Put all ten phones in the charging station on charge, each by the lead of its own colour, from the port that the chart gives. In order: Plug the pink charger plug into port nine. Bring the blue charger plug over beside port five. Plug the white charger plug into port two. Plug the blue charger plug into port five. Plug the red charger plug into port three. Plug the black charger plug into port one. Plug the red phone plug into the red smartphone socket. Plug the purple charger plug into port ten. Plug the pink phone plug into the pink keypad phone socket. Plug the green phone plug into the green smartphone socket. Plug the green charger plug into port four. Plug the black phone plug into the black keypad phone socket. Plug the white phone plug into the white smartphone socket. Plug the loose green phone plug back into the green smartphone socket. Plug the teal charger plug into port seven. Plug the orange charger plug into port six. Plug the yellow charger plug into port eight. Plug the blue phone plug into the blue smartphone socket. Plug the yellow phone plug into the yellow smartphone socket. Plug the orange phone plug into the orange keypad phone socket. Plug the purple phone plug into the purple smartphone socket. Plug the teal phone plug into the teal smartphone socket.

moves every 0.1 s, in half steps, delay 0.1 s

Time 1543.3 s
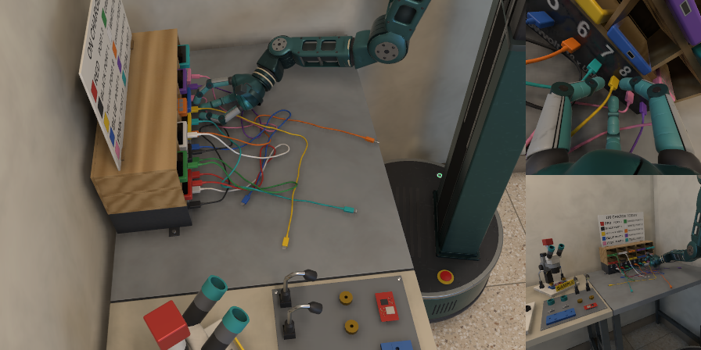C552 R447760505405526485479478595030t500475652i518510652m479512651e559721515

R512500501m496502501
R522500502
R532494503m499500502
R536488504m501500502
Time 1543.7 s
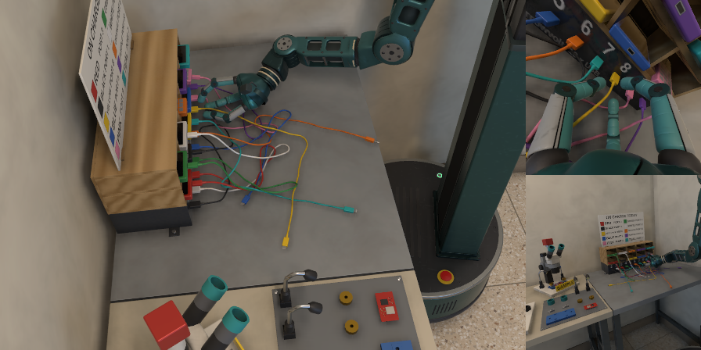C552 R453759506405527485479478595031t500478653i519511652m476514652e564722514

R524490503m502499501
Rm503498501
R500500500m503498500
Rm503498500
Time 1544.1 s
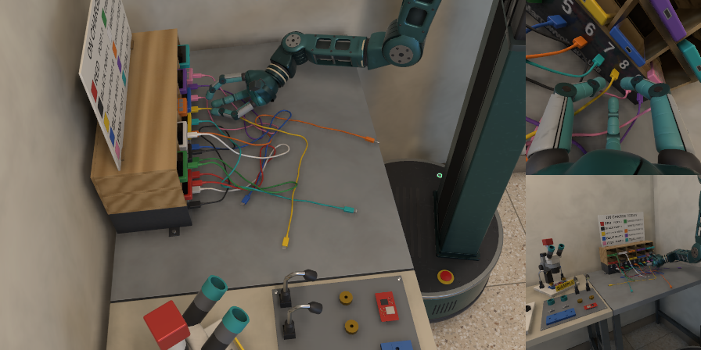C552 R455758506405526485479478595029t500478653i519511652m479512653e567723513

hold
Rm502499500
hold
hold
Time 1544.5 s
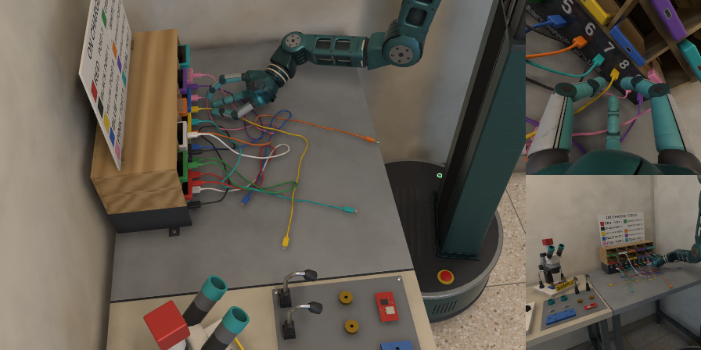C552 R455758506405526485479478595026t500478653i519511652m482511653e567723513

hold
Rm499500500
R500496500
R500488500e500490500
R500476500e500476500
R500464500e500462500
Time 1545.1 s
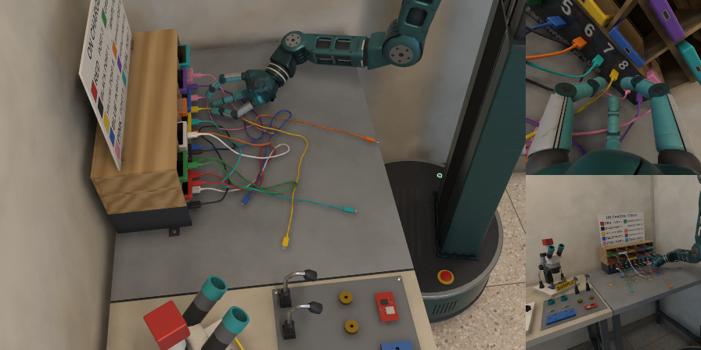C552 R455755506405526485479478595027t500478653i519511652m481511653e567720513

R500454500e500458500
R500446500e502458499
R501452498e502460499
R501458498e500460500
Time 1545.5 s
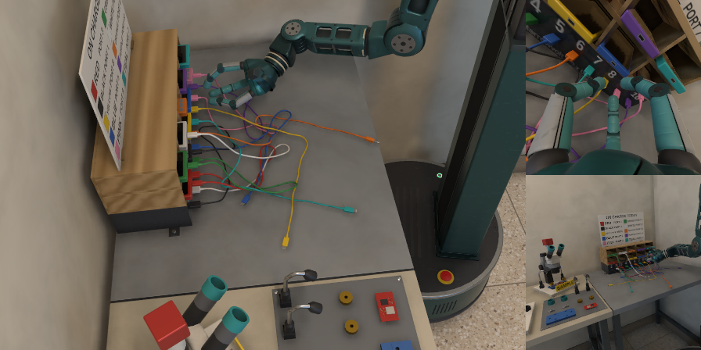C552 R455746506405526485479478595027t500478653i519511652m481511653e568712513

R500458500e500458500
R500458500e500458500
R500460500e500458500
R500460500e500458500
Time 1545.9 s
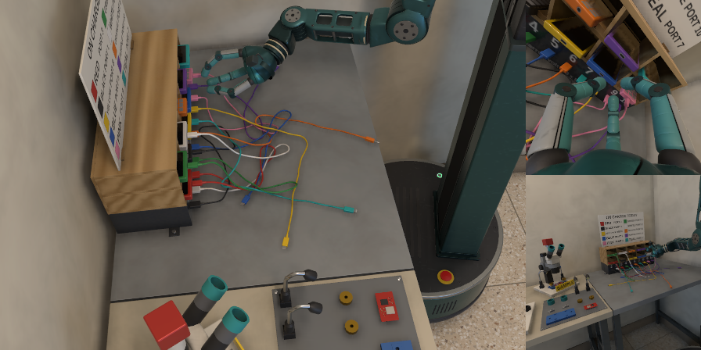C552 R455737506405526485479478595027t500478653i519511652m481511653e568703513

R500458500e500458500
R500458500e500458500
R500460500e500458500
R500460500e500458500
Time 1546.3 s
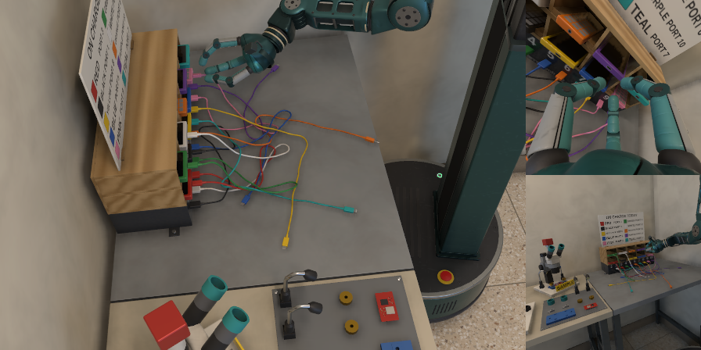C552 R455728506405526485479478595027t500478653i519511652m481511653e568694513

R500456500e500458500
R500458500e500458500
R500462500e500458500
R500466500e498458501
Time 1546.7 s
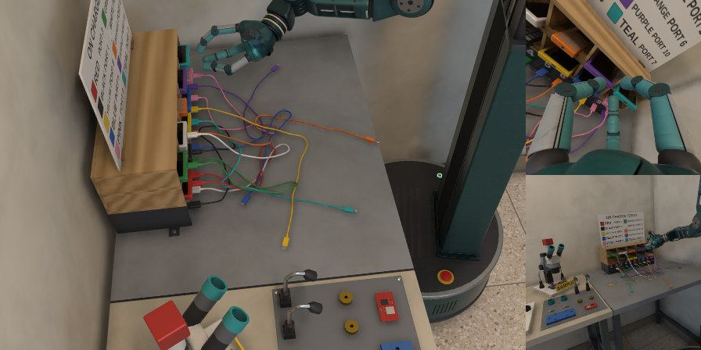C552 R455720506405526485479478595027t500478653i519511652m481511653e568685513

R500476500e496464501
R500490500
hold
hold
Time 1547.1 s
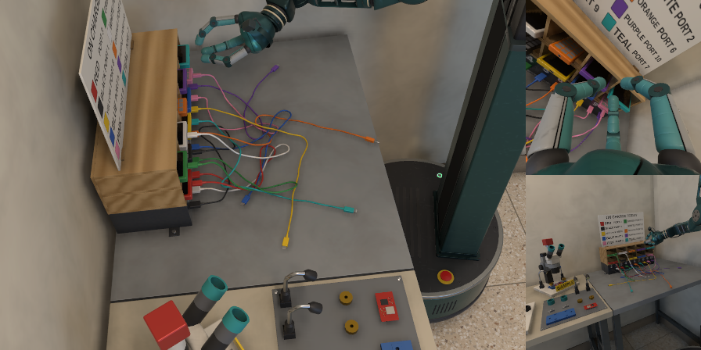C552 R455716506405526485479478595027t500478653i519511652m481511653e567680513

hold
hold
hold
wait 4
R526508505501500496500t500502499i499499499m503499499
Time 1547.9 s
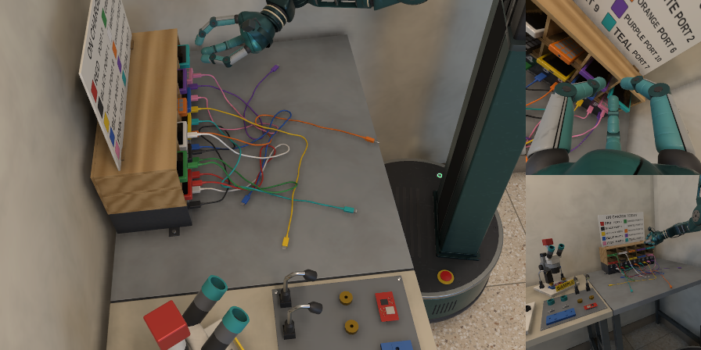C552 R455716506405526485479478595027t500478653i519511652m481511653e567680513

R554520507507500491500t500505498i494497498m507496497
R577532507514498481500t500502499i498499499m503499499
R585538507523494469500t500504499i496497498m505497498
R584546503530492459500t500498501i502501501m497502501
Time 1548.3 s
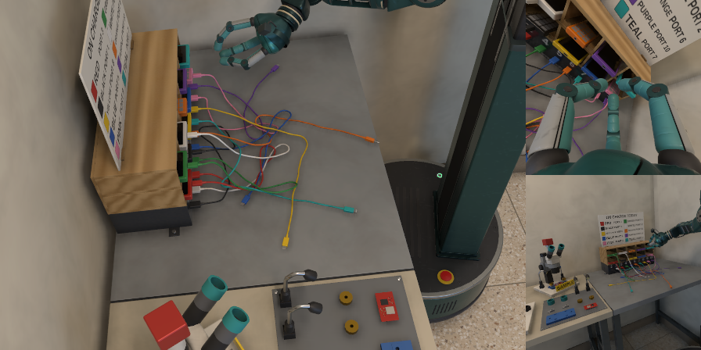C552 R469722507410540486473472592018t500482651i515509651m486508651e578681510

R579554501534490452500
R568558496537488448500
R560560494540488447500
R552562494542488447500
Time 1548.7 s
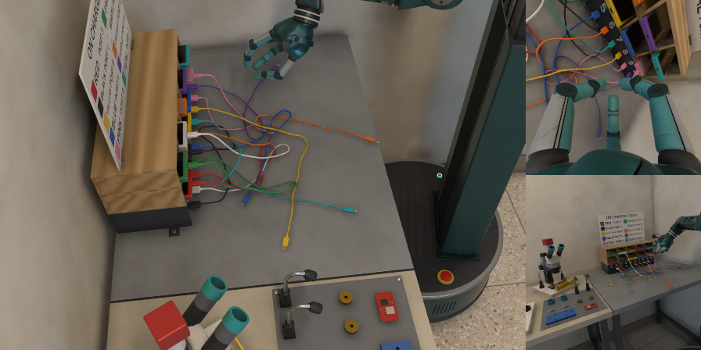C552 R485735507431572495454462580023t500480652i517510652m483510652e581681509

R545564494541488449500
R537568494539488449500
R528572497537490448500
R512566503528494458500
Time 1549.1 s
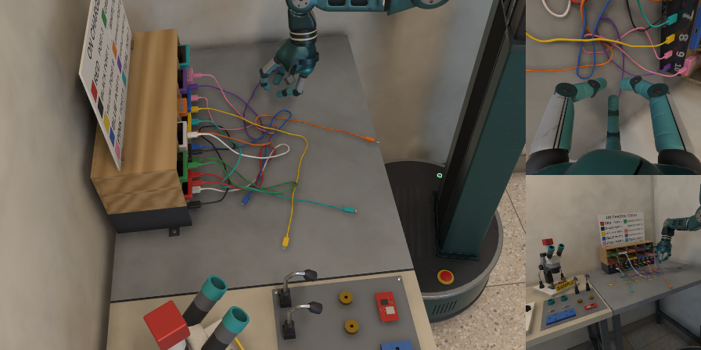C552 R494750507461591515433461564024t500480652i517510652m483510652e570681510

R498556508517496469500
R496534507
R499510504502500494500
R502500501
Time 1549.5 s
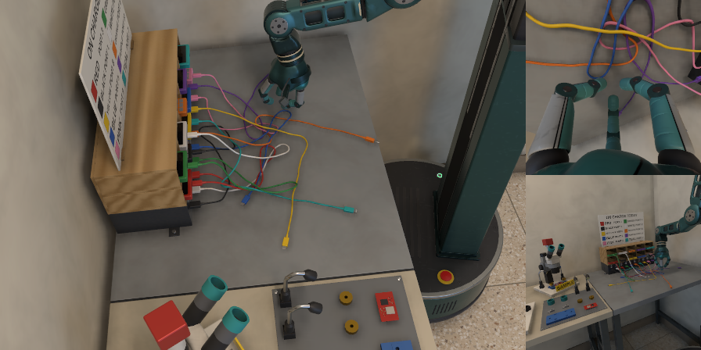C552 R494758508474594522427466560024t500480652i517510652m483510652e560679509

hold
hold
hold
hold
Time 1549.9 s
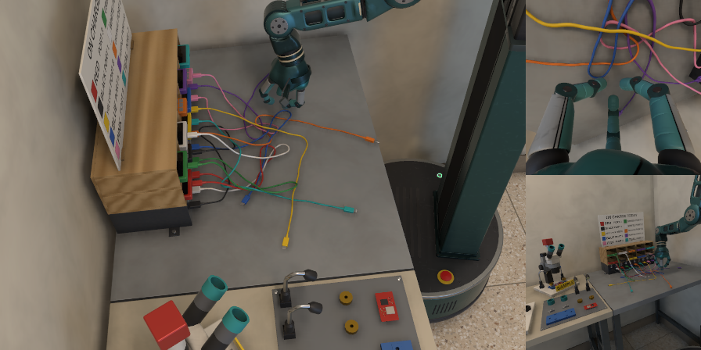C552 R495758508474594522427466560024t500480652i517510652m483510652e560679509

R498500499
hold
hold
hold
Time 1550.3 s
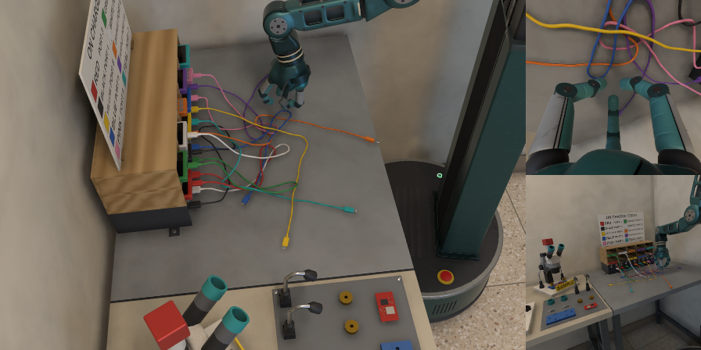C552 R494758508474594522427466560024t500480652i517510652m483510652e560679509

hold
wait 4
R500518500
R499534498
R499532498
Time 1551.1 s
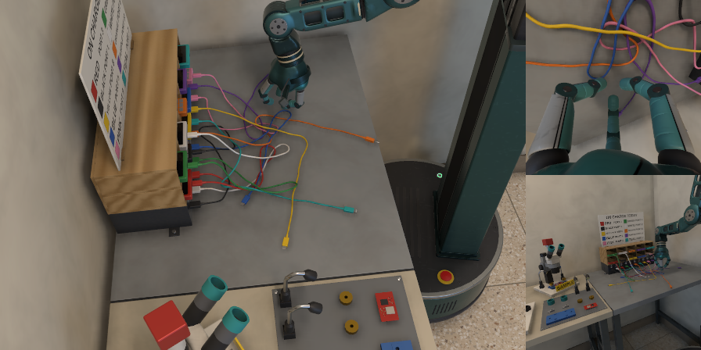C552 R494761508474594522427466560024t500480652i517510652m483510652e558679509

R499518498
R500512500
R501510502
R506506510
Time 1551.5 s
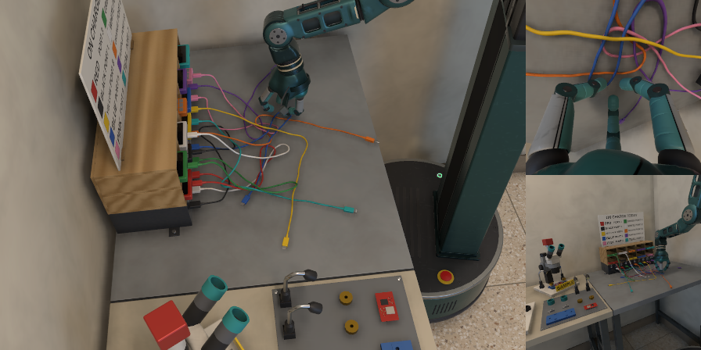C552 R494765508474594522427466560023t500480652i517510652m483510652e557678509

R508502517
R511502522
R510502524
R510502524t500498501
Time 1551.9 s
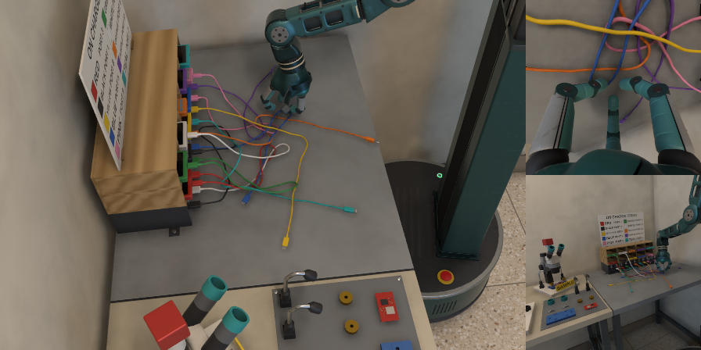C552 R496765511474594522427466560023t500481652i517510652m483510652e559679510

R510502524
R510502524
R512502524t500497502
R512502524500500500500
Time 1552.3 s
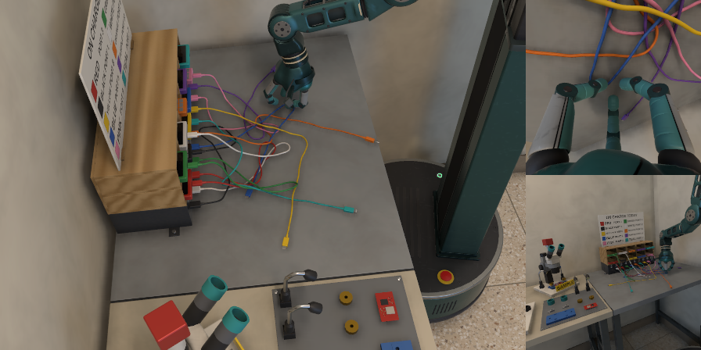C552 R497765516474594521428466560023t500481652i517510652m483510652e561679511

R512502524
R512502524
R514504525t500496501
R512504518
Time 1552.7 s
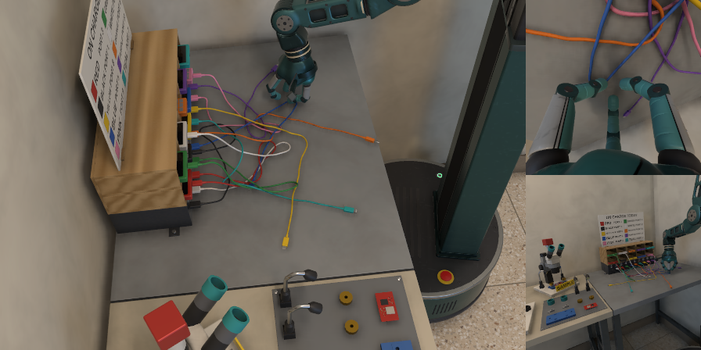C552 R499765520473594521428466560023t500481652i517510652m483510652e562680512

hold
Rt500496502
hold
Rt500496502
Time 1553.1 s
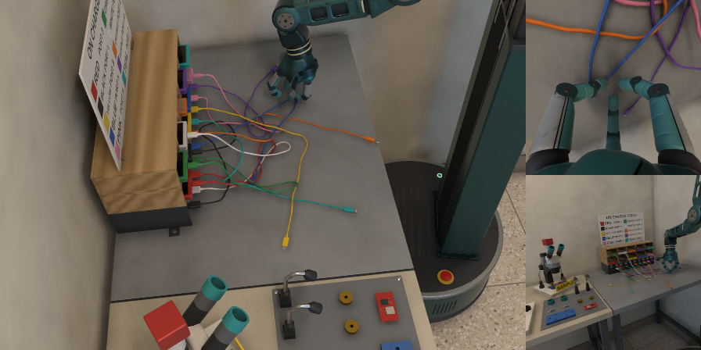C552 R499765521473594521428466560023t500480652i517510652m483510652e563680512

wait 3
Rt500495502
R507504504
R502504499
R498504493
R493502488
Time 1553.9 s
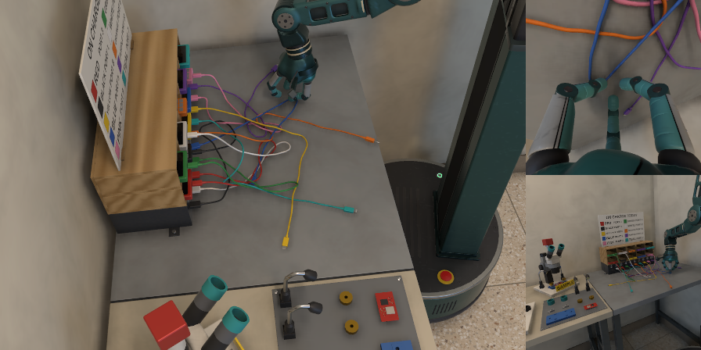C552 R499765521473594521428466560023t500480652i517510652m483510652e562679512

R489502487
R491502489t500495501
hold
R497502495t500495501
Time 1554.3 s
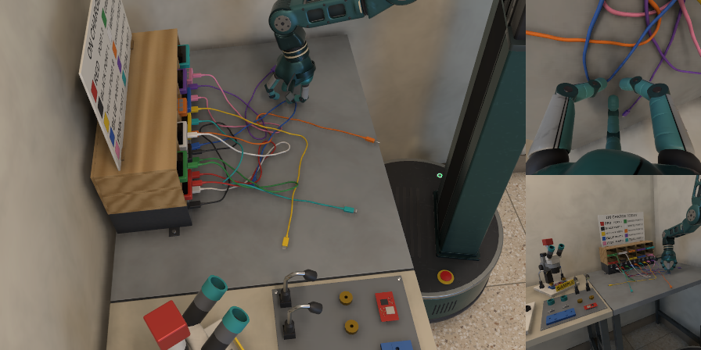C552 R497765519474594522427466560024t500479652i517510652m483510652e560679512

hold
hold
R500502500
hold
Rt500497502
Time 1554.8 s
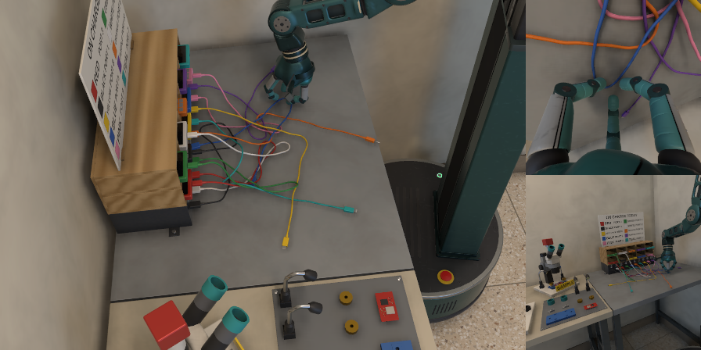C552 R497765519474594521427466560024t500479652i517510652m483510652e560679511

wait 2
R497498495
R494490490
R495476482
R497464474t500502499
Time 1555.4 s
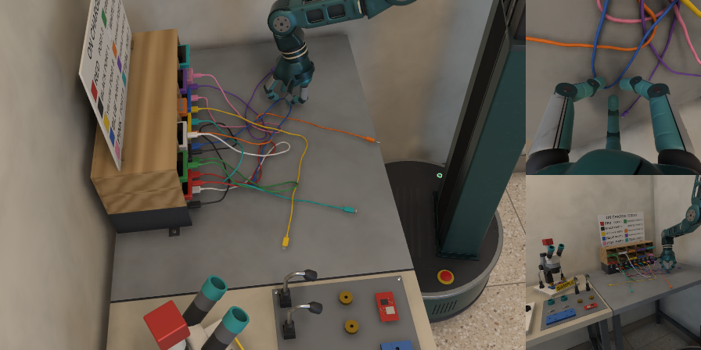C552 R497763517474594521428466560026t500476654i517510652m483510652e561679511

R499472481t500503499
R500488492t500503499
Rt500502499
hold
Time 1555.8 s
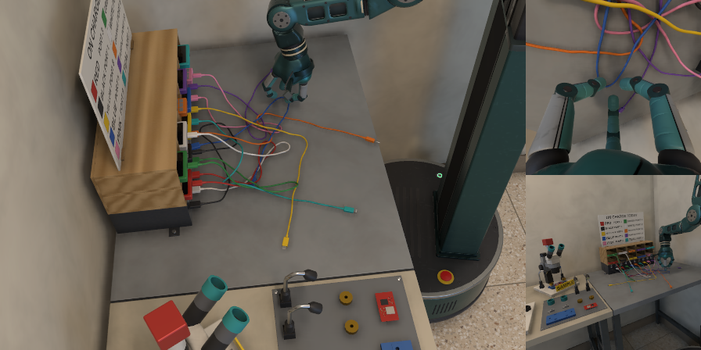C552 R496758514474594522428466560024t500479653i517510652m483510652e562679510

hold
hold
hold
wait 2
R498508491
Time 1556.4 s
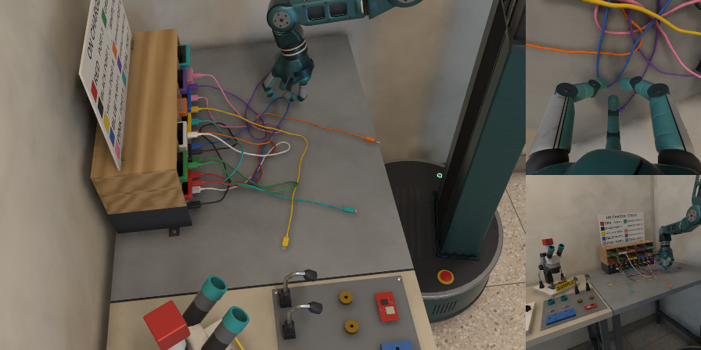C552 R496758514474594521428466560023t500480652i517510652m483510652e562679510

R496514484
R497518481
R497516481502498501500
R499516487
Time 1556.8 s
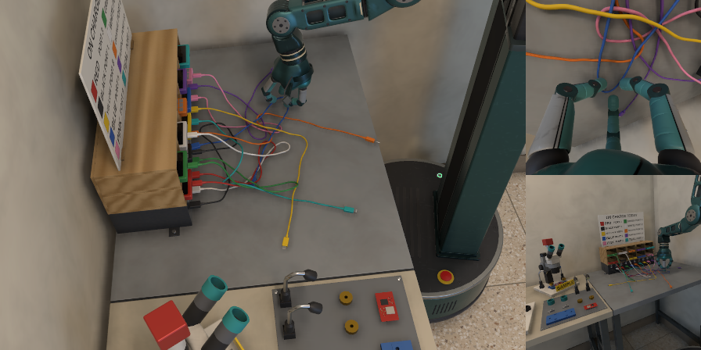C552 R496762511474594522427466560023t500480652i517510652m483510652e560679509

R499514496
R500512500
R499512502
R503508505
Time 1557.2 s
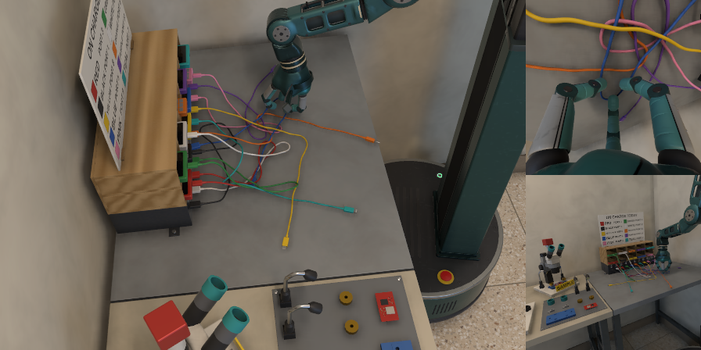C552 R496764510473594522427465559023t500480652i517510652m483510652e559679509

R506504508
R513504514t500498501
R516504517500500500500
R519504520t500497502
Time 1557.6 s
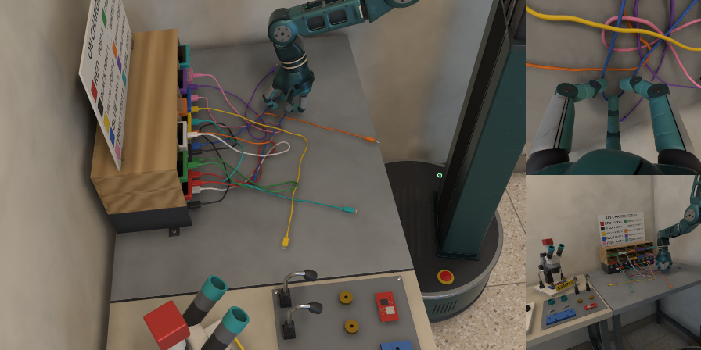C552 R497765511473594522427465559022t500482651i517510652m483510652e561679510

R521502521t500496502
R521502521t500495502
R519504520
R519504520t500495502
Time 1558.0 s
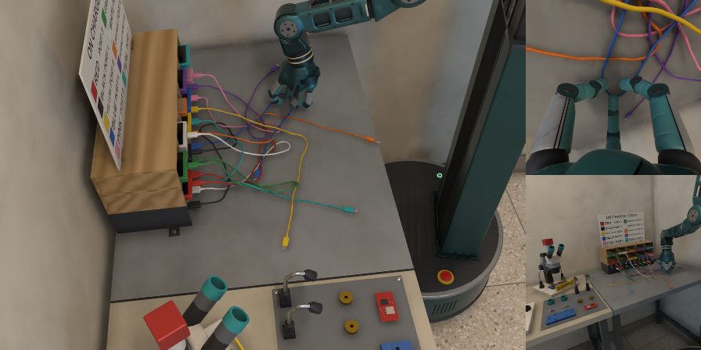C552 R500764515473594521427465559022t500482652i517510652m483510652e565680511

R520504518t500494502
R515504513
hold
R505504504t500494503
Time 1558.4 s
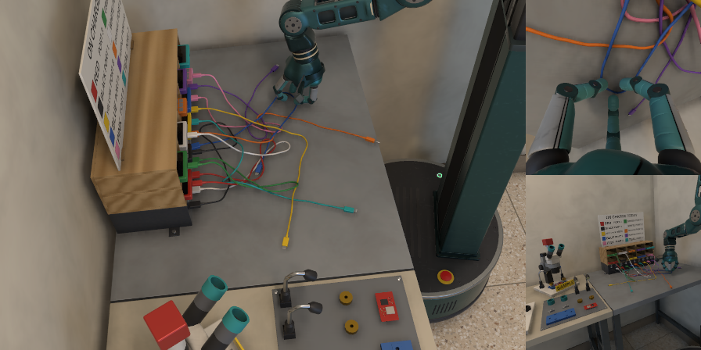C552 R503764518473594521427465559023t500481652i517510652m483510652e567680511

hold
Rt500493503
hold
Rt500493502
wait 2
R512506510
R520506518
R523506521t500493502
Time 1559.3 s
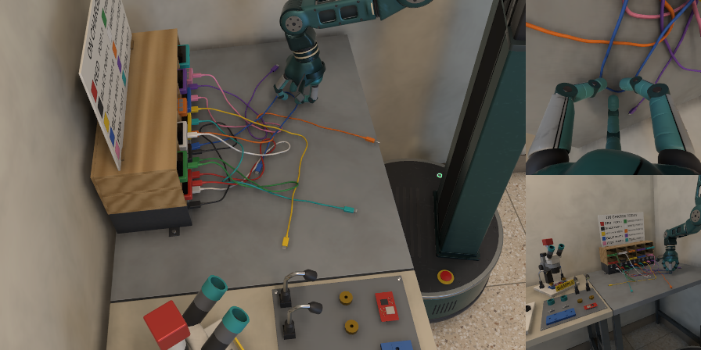C552 R504764520473594521427465559023t500480652i517510652m483510652e568680511

R523506521
R523504521t500493503
R523506521
R523506521
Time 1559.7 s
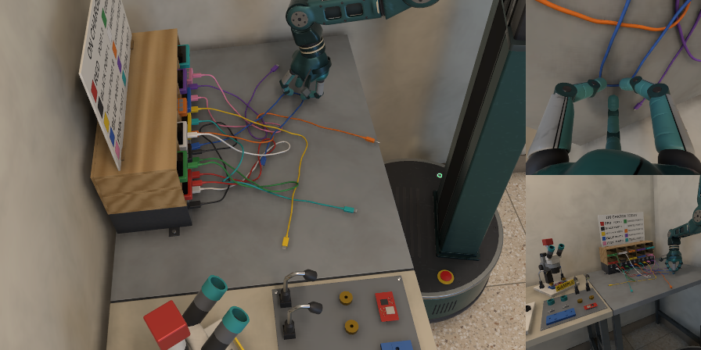C552 R508764523473594521427465559023t500480652i517510652m483510652e571681511

R521506521
R517506515
hold
hold
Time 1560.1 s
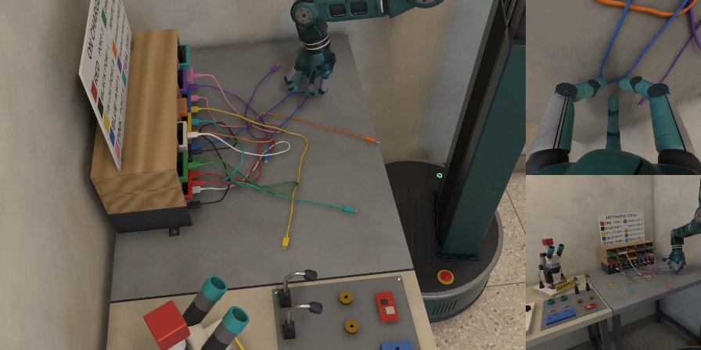C552 R510764525473594521427465559023t500480653i517510652m483510652e573681511

hold
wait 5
R504502501
R501494498
R491482487t500494502
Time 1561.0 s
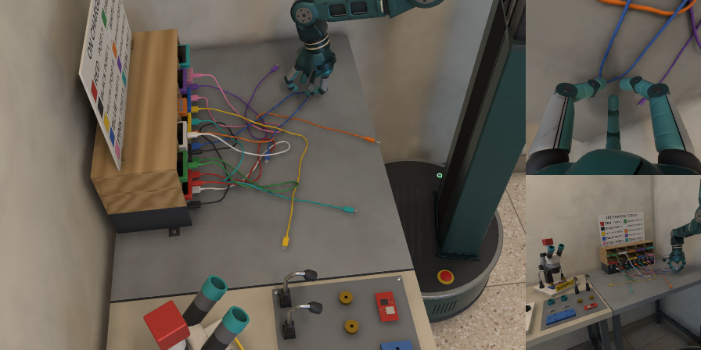C552 R510764525473594522427465559025t500477654i517510652m483510652e573681511

R478470473
R464472452t500502499
R457482438t500505498
R469492454t500505498
